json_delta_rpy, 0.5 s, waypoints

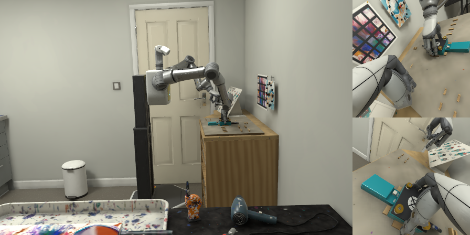R 576 -1 926, -4 0 -100, -3 100 1, 103, tips 9 -9 133, 25 109 136, 7 111 136, -11 111 132. L 528 247 1024, 0 0 -100, -84 55 0, 0, tips 23 -48 87, 19 -51 134, 7 -47 80, -11 -43 71. Base. Camera 339 -2500 1437, -6 98 -18, 100 6 -4

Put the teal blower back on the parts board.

{"right": {"position": {"x": -0.1, "y": -0.3, "z": 50.0}, "thumb": {"thumb_x": 0.0, "thumb_y": -1.2, "thumb_z": -0.1}, "index": {"index_x": -1.0, "index_y": 3.7, "index_z": -1.0}, "middle": {"middle_x": -1.0, "middle_y": 1.5, "middle_z": -1.0}, "ring": {"ring_x": -0.5, "ring_y": 1.3, "ring_z": -1.0}}, "left": {"position": {"x": 0.2, "y": -0.1, "z": 0.0}, "thumb": {"thumb_x": 0.5, "thumb_y": -0.4, "thumb_z": -0.3}, "index": {"index_x": -0.3, "index_y": -0.7, "index_z": 0.1}, "middle": {"middle_x": -0.1, "middle_y": 0.0, "middle_z": 0.0}, "ring": {"ring_x": 0.0, "ring_y": 0.0, "ring_z": 0.6}}, "base": {"forward": -0.1, "left": 0.2, "turn_left": 0.0}}
